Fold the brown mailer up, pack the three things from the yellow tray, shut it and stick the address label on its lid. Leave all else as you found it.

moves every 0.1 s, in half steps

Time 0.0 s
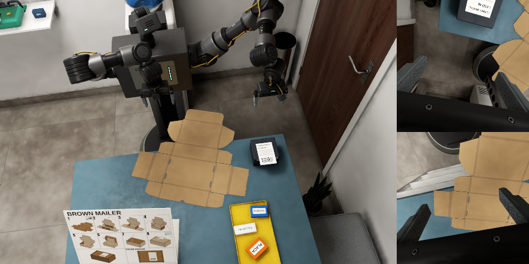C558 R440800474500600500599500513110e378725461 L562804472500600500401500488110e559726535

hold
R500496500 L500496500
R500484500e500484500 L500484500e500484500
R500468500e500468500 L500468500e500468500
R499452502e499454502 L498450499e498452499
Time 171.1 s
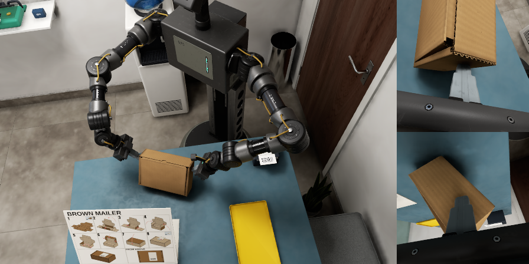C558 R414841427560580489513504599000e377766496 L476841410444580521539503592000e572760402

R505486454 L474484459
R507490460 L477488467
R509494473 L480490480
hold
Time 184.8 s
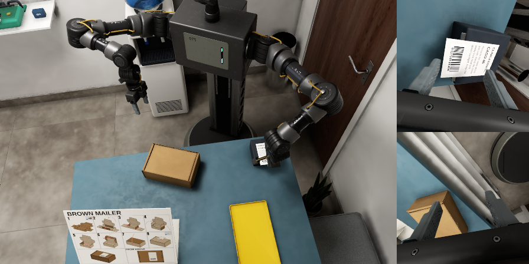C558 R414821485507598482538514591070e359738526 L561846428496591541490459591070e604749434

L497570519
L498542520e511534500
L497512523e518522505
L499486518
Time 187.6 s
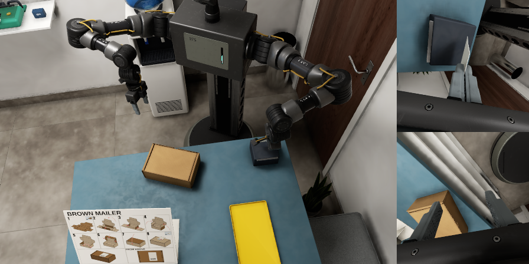C558 R414821484507598482538514591070e359738526 L560823437496592540490460591000e612741441

hold
hold
hold
L498500501
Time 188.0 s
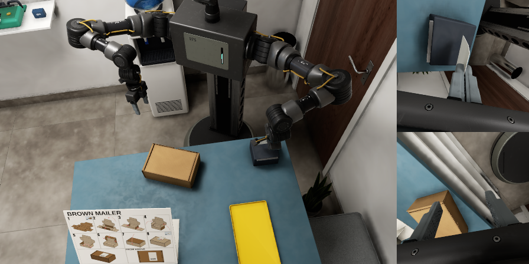C558 R414821485507598482538514591070e359738526 L560823437496591540490460591000e612741441

hold
hold
hold
hold
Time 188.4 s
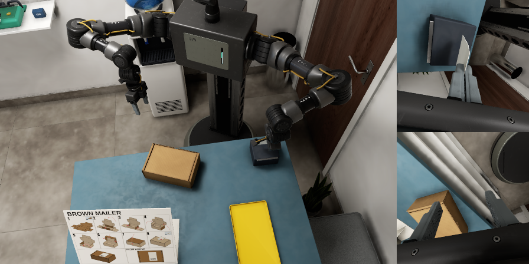C558 R414821484507598482538514591070e359738526 L559823437496591540490459591000e612741441

L472498497494522507500
L444498491488546512500
L424498489482562514500
L421498488482564514500
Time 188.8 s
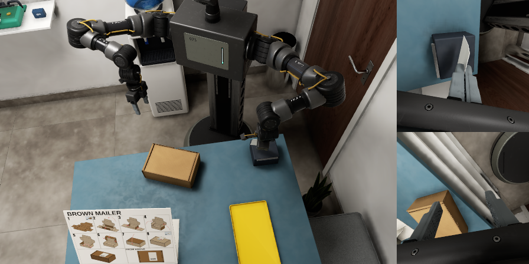C558 R414821484507598482538514591070e359738526 L549823435500594533520467592000e604738437

L424496489484562513500
L425496489484562513500e427472477
L428496490486562513500
L427496488485564511500
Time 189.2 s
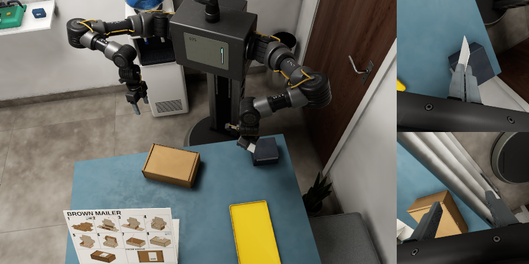C558 R414821484507598482538514591070e359738526 L536822433504597524555478581000e590733432

L425498489487564510500
L425498489486564508500
L427496488485562506500
L427496488485564506500e420476497
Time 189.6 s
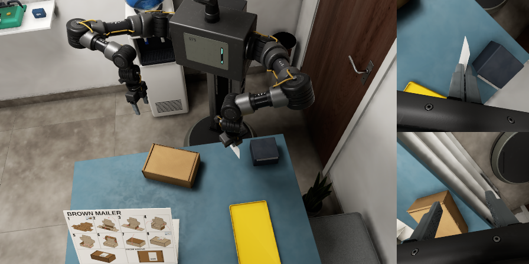C558 R414821484507598482538514591070e359738526 L520822431507599511587489547000e575730429

L428496490487564506500
L426496490486564504500
L427496488486564502500
L427496488487564501500
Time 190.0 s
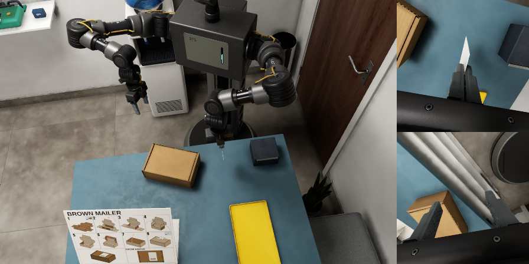C558 R414821484507598482538514591070e359738526 L506821428507600499600493506000e559726430

L427496488487564501500
L426496490487564499500e426482516
L428496490488564497500
L427494488488564497500
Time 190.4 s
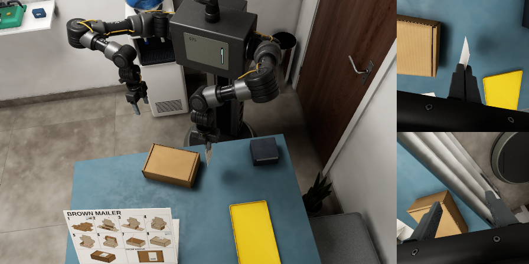C558 R414821484507598482538514591070e359738526 L493820426506599490595491469000e544723432

L428494490488564497500
L428496490487564495500
L428496490486566493500
L428496490486564493500
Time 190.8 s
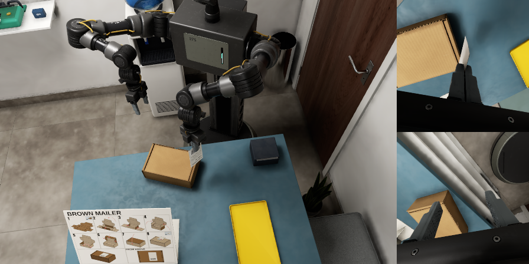C558 R414821484507598482538514591070e359738526 L477819424503598478568482429000e531722437

L428494490485564491500e439490531
L428494490487564490500e441490534
L428494490486564488500
L428496490486562488500
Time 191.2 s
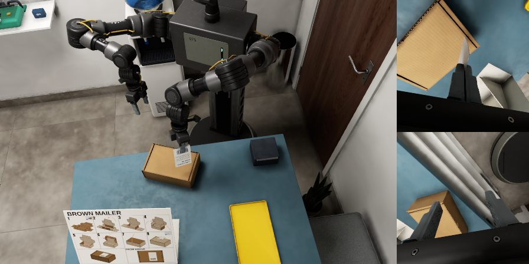C558 R414821485507598482538514591070e359738526 L465819422499596471536473411000e519721443

L428496490484564489500
L429494491484564489500
L429494491486564487500
L433494492486558487500e462516518
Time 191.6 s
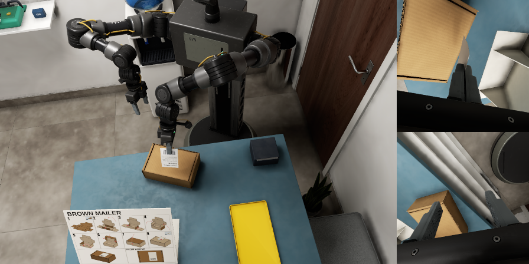C558 R414821484507598482538514591070e359738526 L449818420492592462488462408000e509721449

L456498495490538491500
hold
hold
L502498499
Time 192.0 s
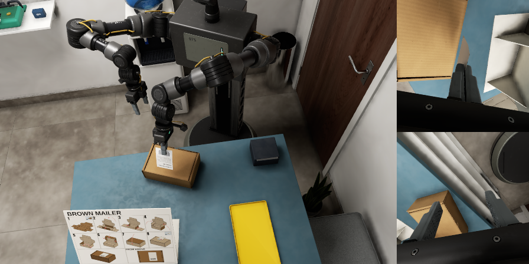C558 R414821484507598482538514591070e359738526 L445818419490591461477459412000e506723450

hold
hold
L499528498e500530480
L501556497e497552473
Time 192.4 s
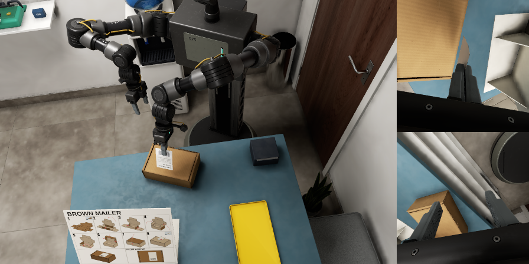C558 R414821485507598482538514591070e359738526 L445818419490591460477459412000e506725449

L504570509
L508560523
L510552539e496540485
L512550547e497542484
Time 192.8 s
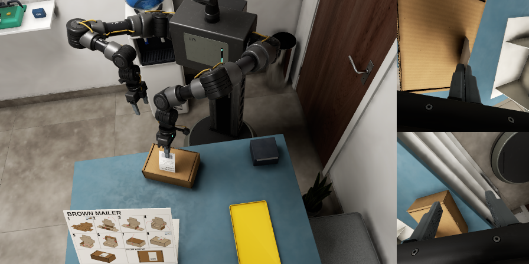C558 R414821484507598482538514591070e359738526 L446831423490591461477459412000e505734445

L513550545500502500500e493542488
L512550538
L509548531e491540493
L507544527e493550490
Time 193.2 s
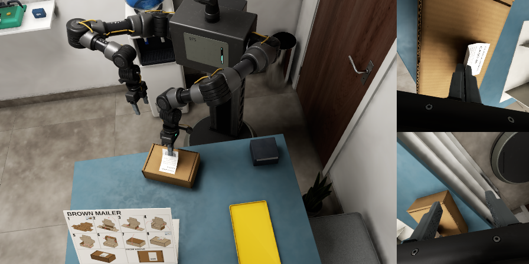C558 R414821484507598482538514591070e359738526 L449841431489591461477459412000e503742444

L504540520
L503534512
L502522504
hold
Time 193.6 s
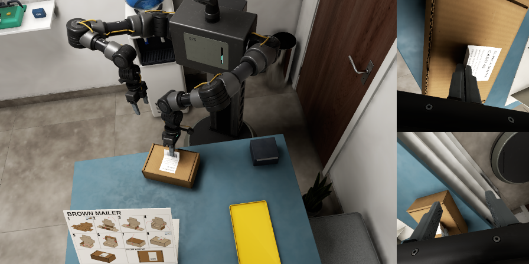C558 R414821484507598482538514591070e359738526 L449847433489591461477459412000e502748442

hold
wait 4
L502500499
hold
hold
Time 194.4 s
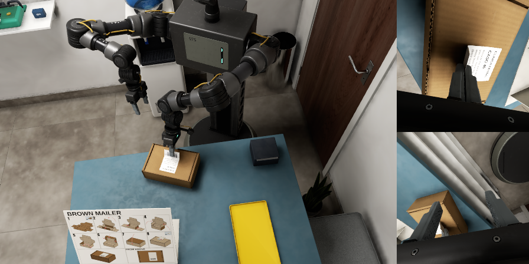C558 R414821484507598482538514591070e359738526 L449847433489591461476459412000e502749442

L503502501
L503506501
L503510501
L500512500
